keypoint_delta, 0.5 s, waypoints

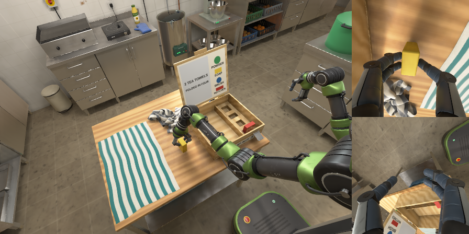R 608 746 739, -10 98 19, 2 19 -98, 55, tips 0 -37 146, 12 36 147, -12 36 147. L -56 877 537, 0 100 0, -83 0 -55, 28, tips 0 22 145, 12 -23 147, -12 -24 146. Base. Camera 952, -8 76 64, 99 11 0

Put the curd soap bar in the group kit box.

R500500500499499505500501496t500500500i500501500m500501500 L499478500514501508488501491t500490497i500510497m500509498 B500500500
